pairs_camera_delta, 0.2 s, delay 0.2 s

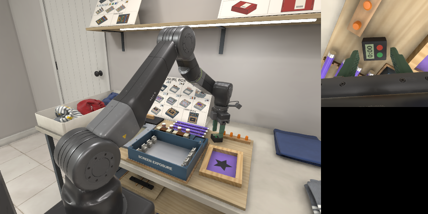R 297 130 889, -1 94 34, 14 34 -93, 60. Base. Camera 1286, 0 -94 -34

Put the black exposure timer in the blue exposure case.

position x=-1 y=+2 z=+1 rotation rx=+0.0 ry=+1.3 rz=+0.5 | base forward=+0 left=+0 turn_left=+0.0
